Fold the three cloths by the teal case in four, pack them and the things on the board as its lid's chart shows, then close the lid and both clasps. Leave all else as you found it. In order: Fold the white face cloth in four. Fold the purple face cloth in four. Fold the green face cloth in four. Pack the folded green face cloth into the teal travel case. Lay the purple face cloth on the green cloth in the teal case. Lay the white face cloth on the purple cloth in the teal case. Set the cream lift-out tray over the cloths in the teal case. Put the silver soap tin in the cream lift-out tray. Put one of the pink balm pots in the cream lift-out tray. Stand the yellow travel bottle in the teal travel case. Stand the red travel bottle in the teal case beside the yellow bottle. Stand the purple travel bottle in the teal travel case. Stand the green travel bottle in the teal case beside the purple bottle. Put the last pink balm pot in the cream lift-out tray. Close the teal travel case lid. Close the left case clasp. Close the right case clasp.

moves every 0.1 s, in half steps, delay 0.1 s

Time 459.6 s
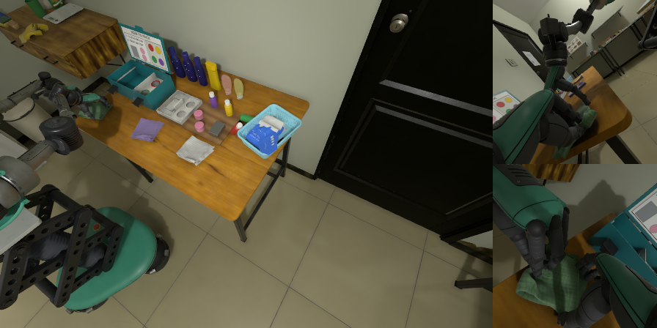C560 R296703452498600495524506597089t515499624i520606621m504599623r488590622l472593608e341638362 L279699457551582472429558540000t515463625i522448626m504448625r487453622l472451609e222655406

R499500493i501486505m500503500
R499500493i500485504m500499501r500501500
R499502493i500488503m500495502
R498502490i500490502m500492502
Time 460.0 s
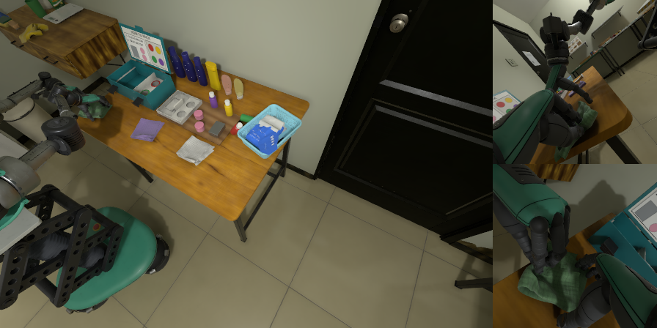C560 R296703451498600495524505597090t515498624i521600624m504607623r488596621l472595607e343638362 L279699457551582472429558540000t515463625i522448626m504448625r487453622l472451609e222655406

R498502490m500491502
R499504491i500493501m500491501
R499504493i500494501m500493500
R499504491m500495500
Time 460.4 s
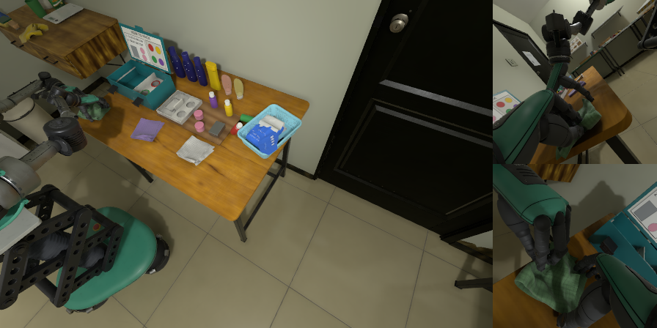C560 R296703449498600495524505597084t515498624i521595625m504598625r488596621l472595607e344638361 L279699457551582472429558540000t515463625i522448626m504448625r487453622l472451609e222655406

R498502490i500496501m499497500
R498502490i500497501m499499501
R497502492m500501500
R499504493i500498500m500502500
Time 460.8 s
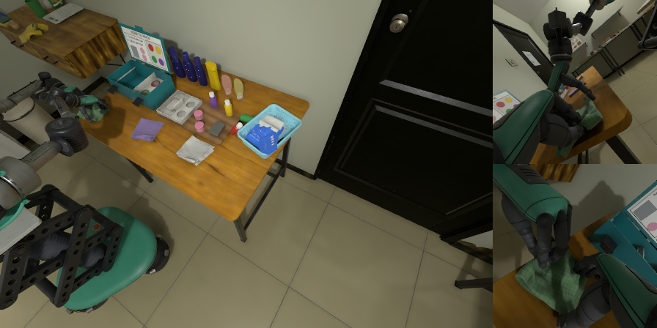C560 R296703448498600495524505597081t515498624i521593626m503593625r488596621l472595607e345639361 L279699457551582472429558540000t515463625i522448626m504448625r487453622l472451609e222655406

R499502491i500498500
R499502491m500501500
R499502491498500499500i500499500
R497502492
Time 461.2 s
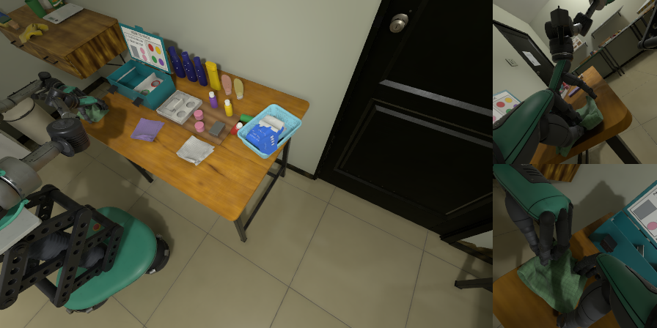C560 R295703447498600495524505597081t515498624i521594626m504595625r488596621l472595607e346639361 L279699457551582472429558540000t515463625i522448626m504448625r487453622l472451609e222655406

R498502495i500499500
hold
Ri500499500
hold
L500498500t504466483i497519491m500508496r500498500l500499500
L500496500t502483492i498505497m500498498r499489501l498493501
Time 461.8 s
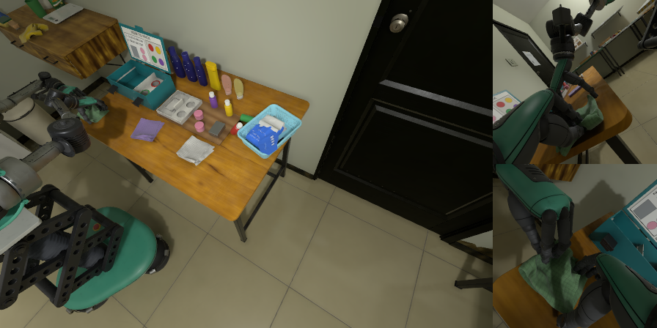C560 R295703446499600495524505597082t515498624i521595625m504595625r488596621l472595607e346639361 L279699457551582472429558540000t515463625i522448626m504448625r487453622l472451609e222655406

L500494500t500507499i499487499m500489499r499479501l499482501
Ri500499500 Lt500517500i500482500m500485500r499478500l501476500
Rm501500500 L500496500t500521501i500483500m500484501r501485499l502482499
L500494500t500513501i500489500m500489501r501493499
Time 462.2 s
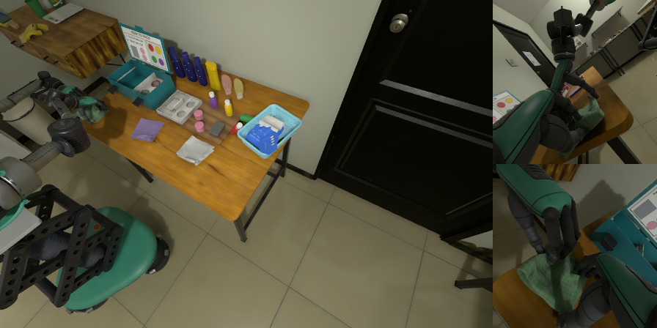C560 R295703446499600495524505597082t515498624i521595625m504595625r488596621l472595607e346639361 L279698457551582472429558540028t515475624i521432626m504433625r486430622l472428610e221655405

Ri500500501 L501494498t500504500
L501496498i500499500
L500496500t500499500
L500494500
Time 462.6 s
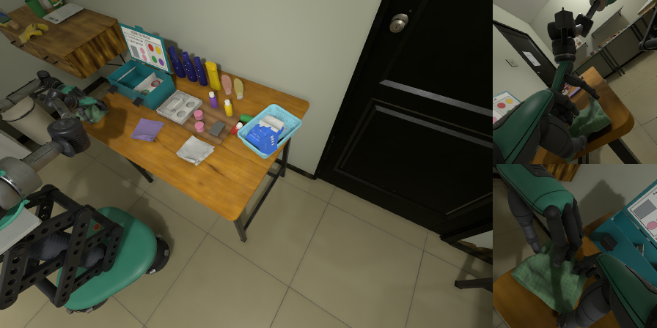C560 R295703446499600495524505597082t515498624i521595626m505595625r488596621l472595607e346639361 L279698457551582472429558540037t515479624i521427626m504427625r487428622l472425609e221655405

Rm499500500 L500494500
hold
hold
Ri500500499
hold
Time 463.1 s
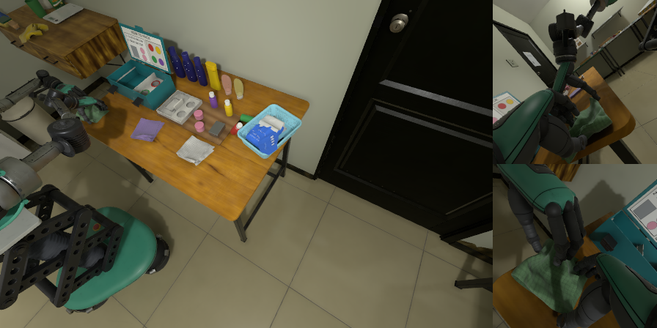C560 R295703446499600495524505597082t515498624i521595626m504595625r488596621l472595607e347639361 L279697457551582472429558540036t515479625i521428626m504427625r487428622l472425609e220655405

R500496500t500507500i500498499m500495500r500495500l500495502 L500492500
R500484500t500512500i500492500m500489500r500489500l500490502 L499476502
R500470500t500513500i500487500m500488500r500488500l500490502 L498462504501498503500
R498456499t500512501i500492501m500497500r500494500l500497500 L498452504501494507500e466488494
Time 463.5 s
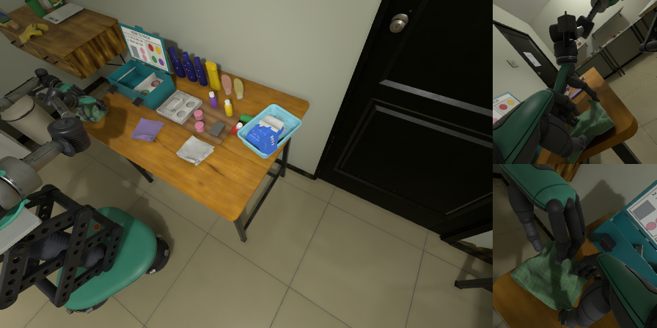C560 R295701446499600495524506597068t515506624i521590625m504588625r488588621l472587609e347639361 L279694457551582472429558540036t515479625i521428626m504427625r487428622l472425609e220654405

R501452498500496500500t501525497i500485499m500494499r500495500l500497500 L499454502503490512500
R506456496502490501500t502533493i500482498m500491499r500495500l500496500 L502460501506486518500
R516460494503486499500t500499500i500499500m500498500r500497500l500498500 L504468502508482521500
R524464489503484499500t499482502i500508501m500501501r500501500l500501500 L505470504508480523500
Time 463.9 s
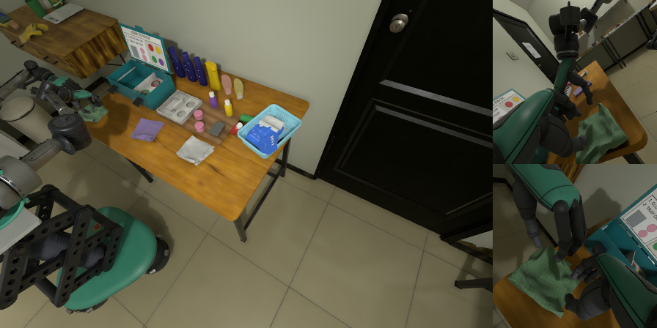C560 R296692445499600495520505598025t516535621i521571624m504579624r488581621l472582609e350635361 L279685458544587479420549535036t515479625i521428626m504427625r487428622l472425609e212652403

R534468486503484499500r500502500 L505474504508480523500
R543470481502484501500e562486483 L506476507508482523500
R551474476502484501500e568486477 L508480508508482523500
R561480474503484499500 L508484508508480521500
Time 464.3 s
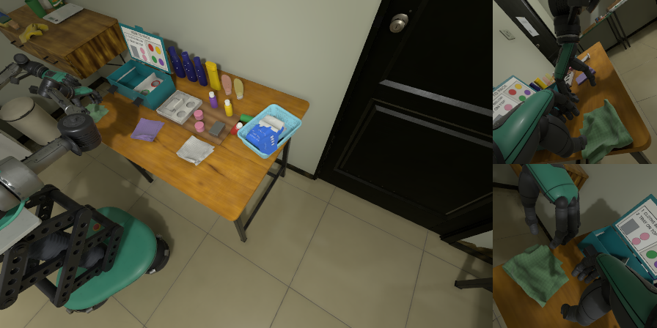C560 R305685442500600498507502600054t515513624i521581626m504581625r488582621l472584609e365632357 L279680460529595490408530524036t515479625i521428626m504427625r487428622l472425609e204648402

R560486476503484499500 L508490508508482521500
R551490478502488501500 L506494507506486516500
R533496484502492501500 L504496506504492510500
R514500493
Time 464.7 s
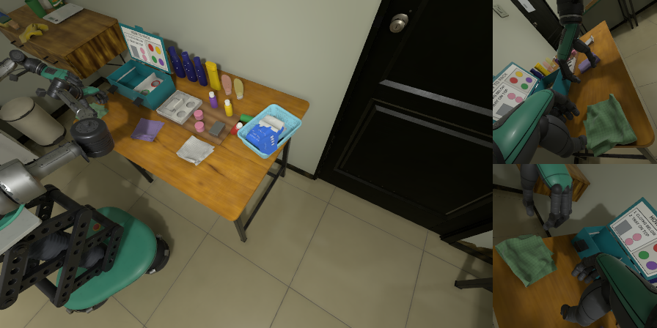C560 R315682437500600500498500600054t515512624i521581626m504581625r488582621l472584609e376632351 L280679461518598497403518516036t515479625i521428626m504427625r487428622l472425609e202646402

R503500499
hold
hold
R495500502503504499500t500506500i500495500m500495500r500495500l500495500 L506502501499502497500t500494500i500506500m500505500r500505500l500505500
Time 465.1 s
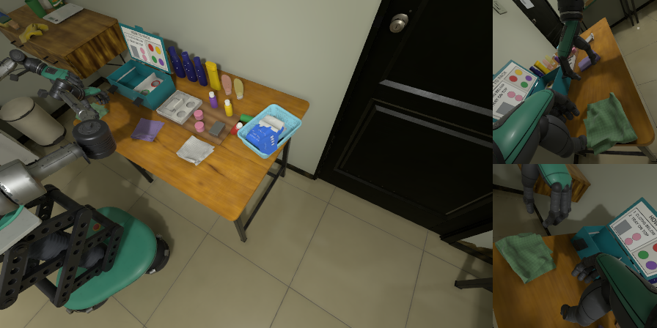C560 R316683437500600500498500600054t515512624i521581626m504581625r488582621l472584609e376632351 L280679462517598497403517516036t515479625i521428626m504427625r487428622l472425609e202646402

R490504504504506500500t500512500i500489500m500489500r500489500l500490500 L514506502498506495500t500489500i500512500m500511500r500511500l500511500
R482510507509510499500t500512500i500488500m500488500r500488500l500488500 L520512504497510492500t500495499i500503499m500501499r500506500l500506500
R480512511513512499500t500511500i500487500m500487500r500488500l500489500 L525514506497512492500t501484496i500508498m500504499r500506500l500506500
R476514511514514497500t500509500i500488500m500488500r500488500l500488500 L527518507498512490500t500497500i500503500m500504500
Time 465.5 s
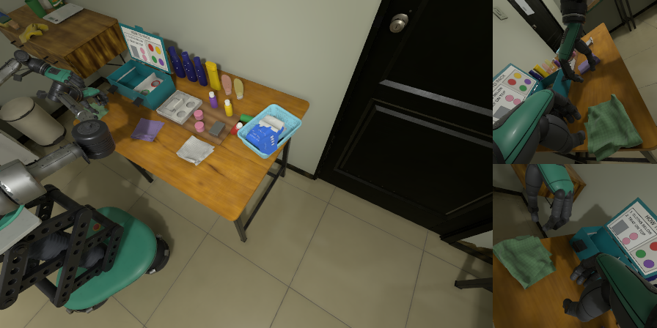C560 R313684439501600504503496600032t515523624i521570626m504570626r488571622l472573609e375633351 L283681462521598495404522520021t515471624i521436625m504433625r487436622l472434609e205647403

R477516512514514497500t500509500i500494500m500494500r500495500l500495500 L528518505498514488500m500504501r500503500l500503500
R477518512513514499500t500503500i500496499m500496499r500495500l501495500e476510511 L528522505498514490500t499503502m500504501
R479518513513514499500t500503500i500498500 L528522505498514490500t501493498i500505498m500503499
R480520511514514497500t500501499i500497499m500498499 L526524505496514490500t502480493i499511496m500506497
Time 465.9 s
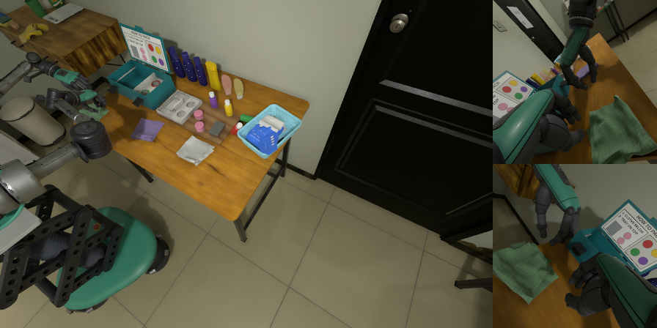C560 R309687442503599514513486598015t515532624i521561625m504561625r488562622l472564609e370636353 L290685463527596490409529529014t515467624i521439626m504438626r487439622l472437609e214650406

R481522509514514497500t501507498i500495499m500497500 L525524502496514490500t500501500i500499500m500501500
R480522511516514498500t500501500i500499500m500501500 L527524503498512490500
R482522512516514498500t500505499i500498500m501500500 L527526503498512490500
R482524512514512497500t499498501i500503500m500501500 L527528503497512492500
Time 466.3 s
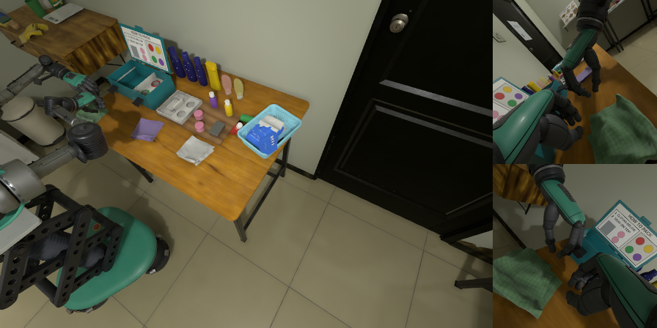C560 R305692444506597524522475594009t516535623i521558625m504560625r488561622l473563609e364640355 L295690464533593485414536536009t515464623i521440625m504440625r487439622l472437609e224651408

R484526513515512495500i500502500e462528501 L528530501497512492500
R485532509515510495500e462540493 L524532499498510495500
R490534504512508497500e467546486 L516534498500508496500
R496530500508506497500e478538486 L507528499
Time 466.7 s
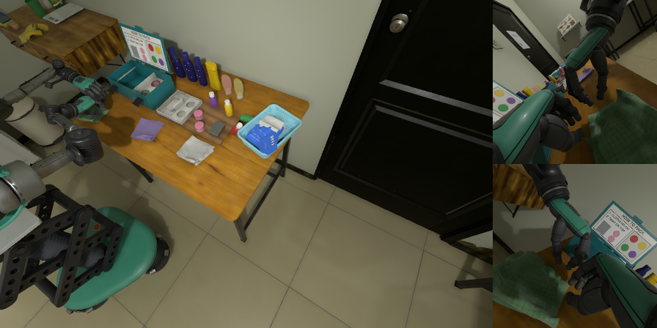C560 R302698447511594533529465589011t515534624i521560625m504560625r488561622l473563609e356646355 L301696464537591480420542542012t515466624i521439625m504440625r487439622l472437609e235649411

R500526500e487528490 L501524498500502500500
R500514500 L500512500
hold
hold
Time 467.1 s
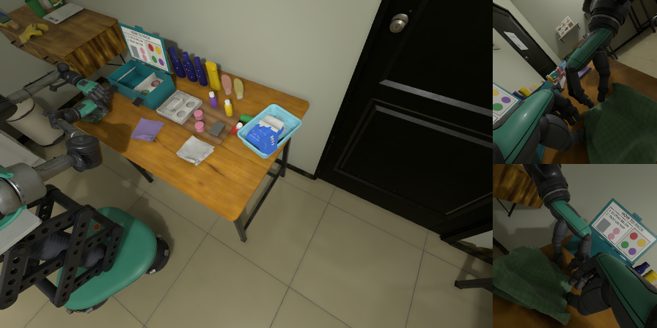C560 R302702447513593535530463588011t515534624i521560625m504560625r488561622l473563609e353652353 L301700464537591479421542544012t515466624i521439625m504440625r487439622l472437609e240648412

hold
hold
R502500501
R502504501 L497504501
R502508501 L496508500
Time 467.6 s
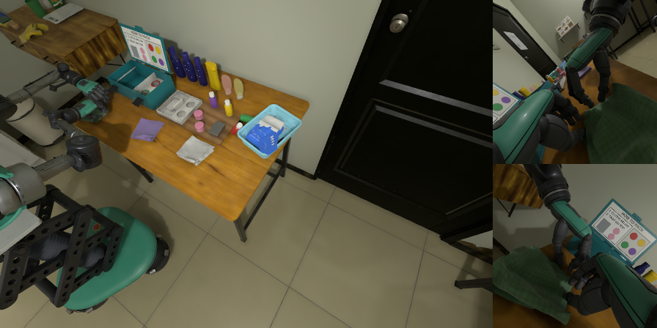C560 R302702447513593535530463588011t515534624i521560625m504560625r488561622l473563609e353652353 L301700464537591480420542544012t515466624i521439625m504440625r487439622l472437609e241648412

R500506500501498503500 L496506498
Rt500498501 L498504499
R502504501500500500500 L500504500t501502501
Rt501497501
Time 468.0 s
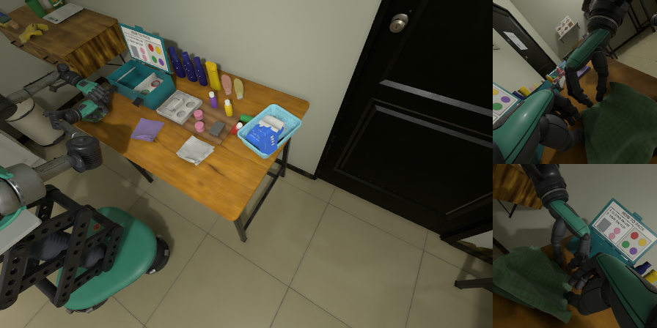C560 R302703447511593536530463588010t515535624i521560625m504560625r488561622l473563609e353652353 L301701464537591480420542544010t514465623i521439625m504440625r487439622l472437609e241648412

Rt501496501
Lt501504501
hold
Rt501495501 L503502497
R500502500 L509502495t501505502
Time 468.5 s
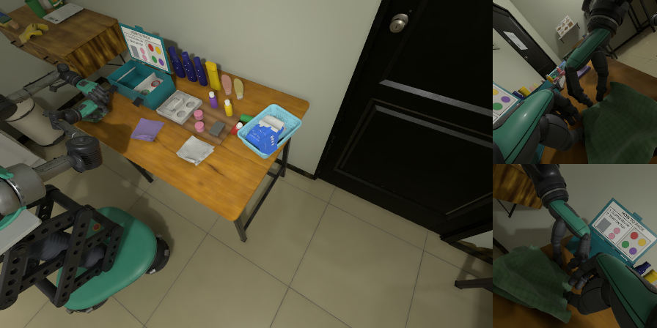C560 R302702447512593536530463588010t515535624i521560625m504560625r488561622l473563609e353652353 L301701464537591480420542544011t515466624i521439625m504440625r487439622l472437609e241648412

Rt501495501 L511502494
Rt500494501 L511500494
L511500494
L511500494
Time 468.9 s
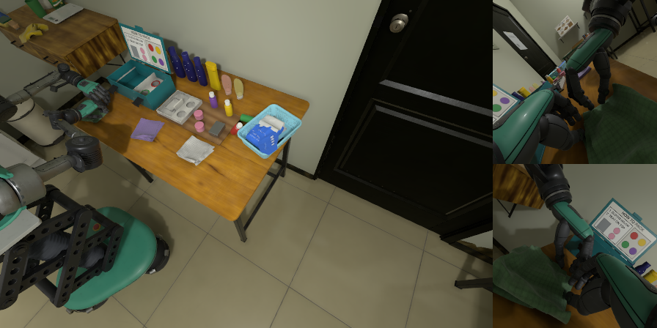C560 R302702447512593536530463588011t515534624i521560625m504560625r488561622l473563609e353652353 L303700463537591480420542544013t516468625i521439625m504440625r487439622l472437609e240649411

L511500494t500502500
Rt500494502 L511498494
L511498494t499501499
L510498496t499500499
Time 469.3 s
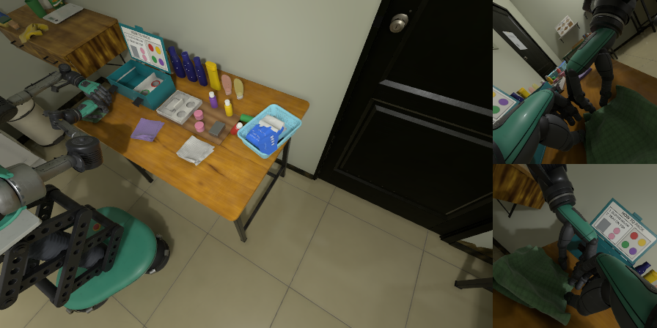C560 R302702447512593536530463588011t515534624i521560625m504560625r488561622l473563609e353652353 L305700462537591480420542544015t515469625i521439625m504440625r487439622l472437609e240650411

L508498497t500498499
hold
Lt500498500
Rm501501501
R501500498t500491501i500503500m501504501r500503500l500503500 L500498500t500503500i500496501m500496500r500497500l500497500
R501488498t500484501i500509501m501511501r500508500l500508500 L498488499t500509500i500489501m500490500r500491500l500491500
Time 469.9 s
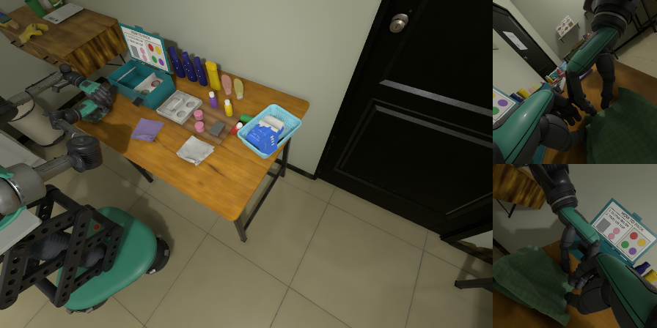C560 R302702447512593536530462588011t515534625i521560625m504560625r488561622l473563609e353652353 L306700461537591479420542543012t515467624i521440625m504440625r487439622l472437609e240651410

R501472498t500477499i500514500m500512499r500509500l500513500 L496474498t500514500i500482500m500487500r500487500l500489500
R505454498497498501500t500473498i500517500m500518499r500514500l500516500 L494462498t500517500i500476499m500486500r500483500l500487500
R512444498493496501500t500488499i500514500m501524499r500511500l500513500 L495454496t500513500i501476498m500487500l500487500
R524444495488496502500t500499500i500508500m501522499r500511500e533472503 L494460493501496503500i502480498r500492500
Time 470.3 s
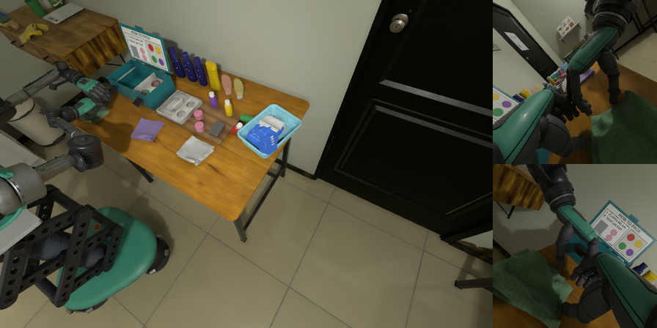C560 R302696446511593535530463588051t515508624i521576625m504571624r488574622l473579610e357650353 L305694462537590480420543543045t515483624i519422625m504424626r487423622l472423609e236650411

R538450492483494504500t500505500m502521498l500504499e542468498 L491472490503488508500i504487498
R555456489479494504500t500504500m501517498e553470492 L489482489504484510500
R568458483476494505500t500502500m500516499l500501500 L487482490504484510500i506501501
R577464478476494505500m500515500 L484484491504484510500i507507502
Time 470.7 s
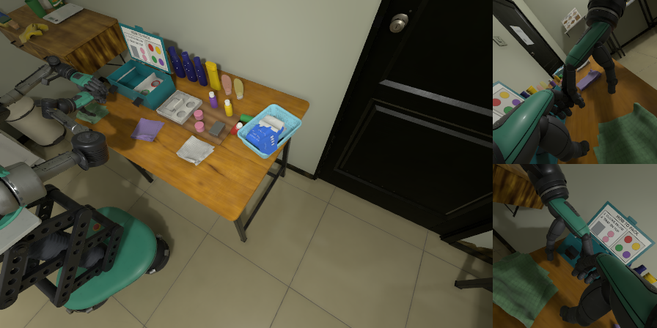C560 R310687443508596525528473592059t515511624i521581625m506588623r488582622l473584609e367645351 L303688461534593483414538534062t515488624i519405623m504418626r487418622l472416609e227653408

R572468474478494506500m499495502 L488480497505482509500i502509502
R570474473481494505500m499488502 L487482499502480510500i499510502
R567476474482496506500m498488502e551478472 L486482498502480510500i498508501
R565478475488500503500m499493501 L486482498502480510500
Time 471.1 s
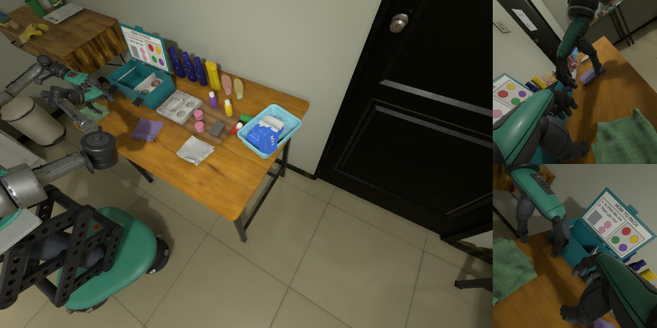C560 R323681438504599513525487596059t515511624i521581625m505589625r488582622l473585609e376642347 L301685461530595489408532524057t515488624i523414625m504418626r487418622l472416609e220653406

R562480476493502501500 L486484498502480510500
R562482476495504502500 L486486498502480510500
R564482477495504502500 L483488499502480510500
R566484478496504500500 L483490499501480509500
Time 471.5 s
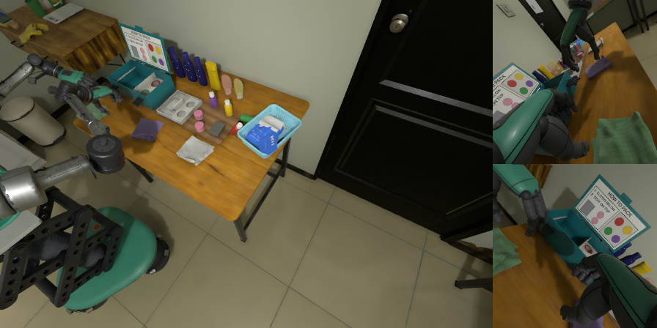C560 R336677433502600506526493596055t515511624i521581625m504582625r488582622l473585609e385639341 L298681461524597494404525511055t515488624i521418625m504418626r487418622l472416609e213652404

R565484480496504500500e534484467 L483490499501480509500e467482495
R565486480496506500500e531484468 L480492500502480512500
R565488480496504500500e529486467 L478492500502480512500
R568492479495504502500 L478494500502480510500
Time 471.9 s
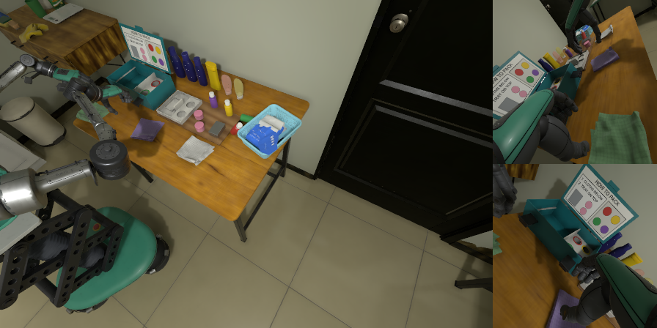C560 R350674428501600503529497596055t515511624i521581625m504582625r488582622l473585609e392637333 L294680461517598498402517497055t515488624i521418625m504418626r487418622l472416609e206649403

R567492481495504502500 L480496500502482510500
R555494484497504501500 L485496500501484507500
R539496490 L487498499500488504500
R519500495498502499500 L491500501501494503500
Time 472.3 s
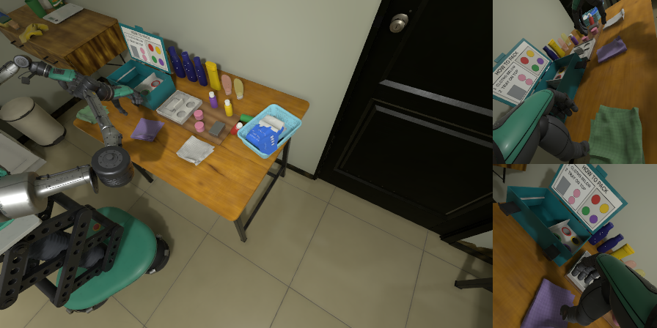C560 R363672424500600500532500595055t515511624i521581625m504582625r488582622l473585609e397635326 L290679461511599501402511484055t515488624i521418625m504418626r487418622l472416609e201646401

R507498499
R500498500500500500500 L500500500
hold
hold
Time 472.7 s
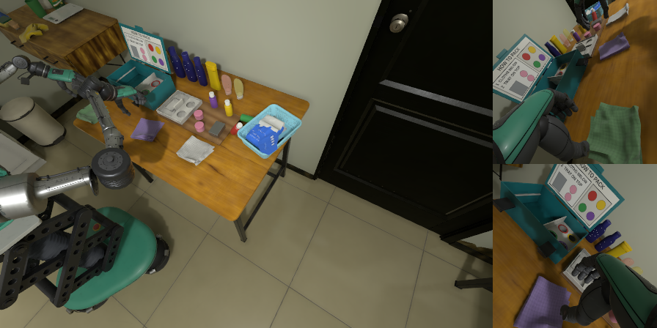C560 R366672424500600500532500595055t515511624i521581625m504582625r488582622l473585609e397635325 L288679461510600502402510481055t515488624i521418625m504418626r487418622l472416609e200645401

R513494486 L501500498499496502500t500498500i500503500m500503500r500503500l500502500
R526486470500502500500 L500500496499490502500t500496500i500502500m500501500l500503500
R543476451500504500500 L501500492499484502500t501486498i500507499m500504499
R551470437500504500500e531478433 L500502489499480502500t500499500i500501500m500501500
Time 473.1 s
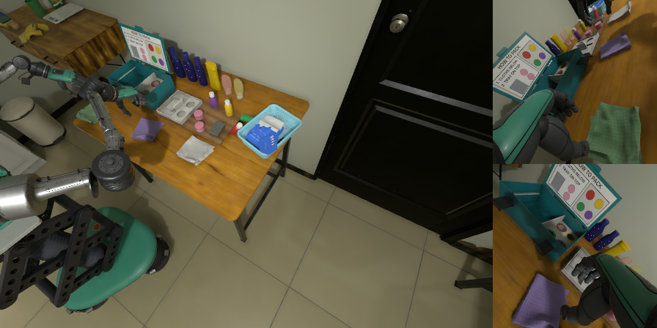C560 R368671421500600500533500594055t515511624i521581625m504582625r488582622l473585609e399634322 L288679461509600502403509478052t515487624i521420625m504420626r487420622l472418609e200645401

R558468429500504500500e531474422 L500504489498476504500t500491499i500506500m500505500
R558470429500504500500e527474420 L501506492498476504500t499505501i500498501m500500501
R558476429498504499500 L501510492499476502500i500499500
R558476429498504499500 L501512492499478502500m500499500
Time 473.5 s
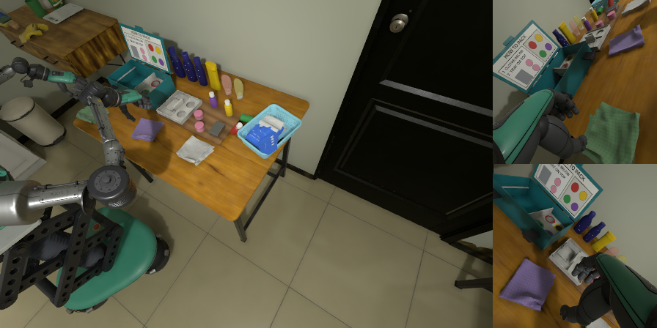C560 R380665407500600500536499593055t515511624i521581625m504582625r488582622l473585609e405630307 L289680459506600502407506463040t515479624i521424625m504423625r487420622l472419609e197644399

R556478428499504502500 L501510492498478504500
R557482427499504502500 L501510492498476504500
R557486427500504500500 L499514491499476502500
R557490427500504500500 L499516491499478502500
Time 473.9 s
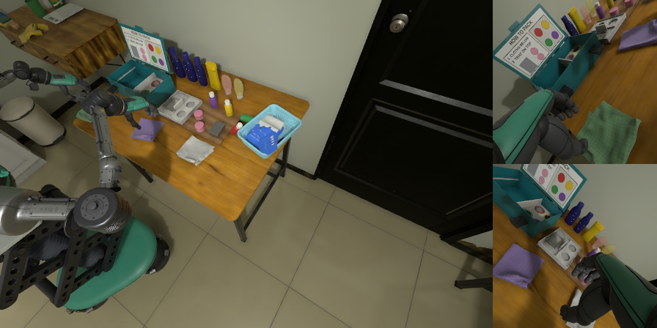C560 R392661392500600500538500592055t515511624i521581625m504582625r488582622l473585609e407625288 L289682458504600502415504447047t514484625i521422625m504422626r487420622l472419609e196645398

R557496427498506499500 L501516494498478504500
R557498427 L501516494498476504500
R555500426500504500500 L501518494498476504500
R555500426500504500500 L501518492498478504500
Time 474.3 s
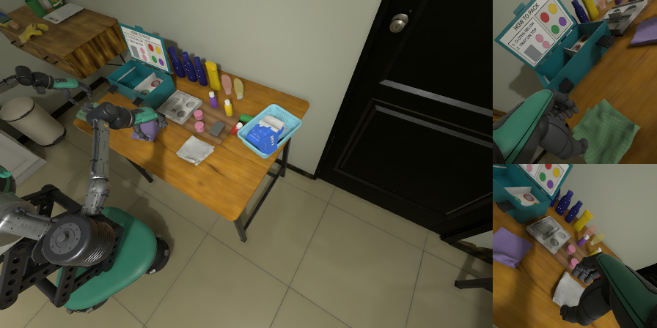C560 R403660377500600500541500591055t515511624i521581625m504582625r488582622l473585609e405617270 L289686456502600501425502434047t514484625i521422625m504422626r487420622l472419609e196646397

R554500423499506502500 L501518494499478502500
R554500423 L501520494499476502500
R554498423500504500500e457466436 L499522493499476502500
R554498423500506500500 L499526493499478502500
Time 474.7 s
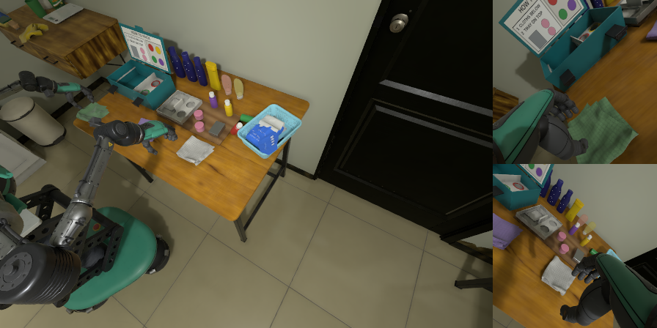C560 R415660361500600500544500590055t515511624i521581625m504582625r488582622l473585609e397608254 L289690455500600500437500422047t514484625i521422625m504422626r487420622l472419609e197649397

R556498424500506500500 L499530493500480500500
R554502425498504499500 L500534496502482501500
R542500437498504499500 L501534498502488501500
R531500452 L500530500
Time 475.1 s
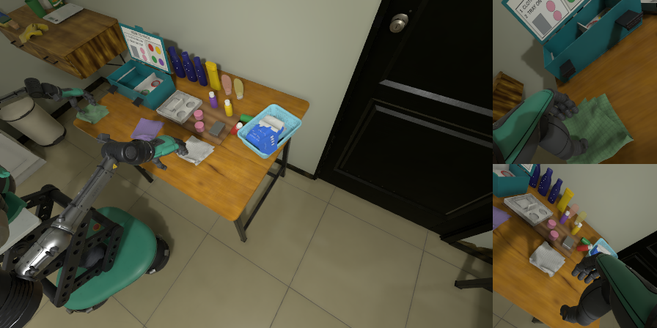C560 R426660345500600500547500588055t515511624i521581625m504582625r488582622l473585609e388602244 L288696453500600500450500414047t514484625i521422625m504422626r487420622l472419609e199652395

R517500475 L500518500
hold
hold
hold
